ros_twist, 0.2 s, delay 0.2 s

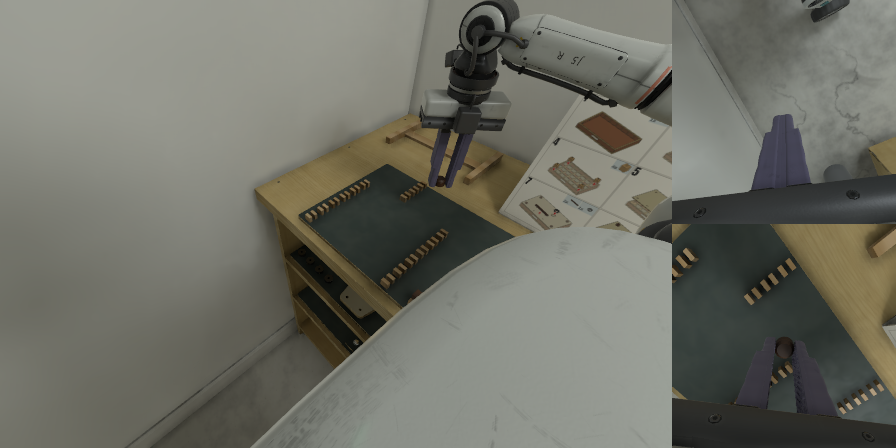R 341 -524 106, -1 0 -100, -73 -68 0, 21. L 337 368 159, 0 0 -100, -95 31 0, 0. Base. Head -42 46. Camera 131 -54 466, 51 -46 -72, -67 -74 0

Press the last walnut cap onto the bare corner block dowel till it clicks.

right_twist: {linear: {x: 0.000, y: 0.000, z: 0.000}, angular: {x: 0.00, y: 0.00, z: 0.00}}
right_gripper: {position: 0.000}
left_twist: {linear: {x: 0.000, y: 0.000, z: 0.000}, angular: {x: 0.00, y: 0.00, z: 0.00}}
left_gripper: {position: 0.000}
cmd_vel: {linear: {x: -0.261, y: 0.000}, angular: {z: 0.00}}
head: {pan: 0.00, tilt: 0.00}
